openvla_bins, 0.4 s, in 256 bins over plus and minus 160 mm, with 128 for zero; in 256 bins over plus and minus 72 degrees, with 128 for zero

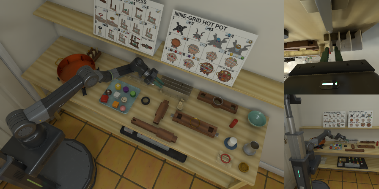R 134 -66 1550, 75 61 24, 46 -75 47, 18. Base. Camera 1336, 0 -53 -85

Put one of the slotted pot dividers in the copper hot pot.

128 128 128 128 128 128 0 128 128 128
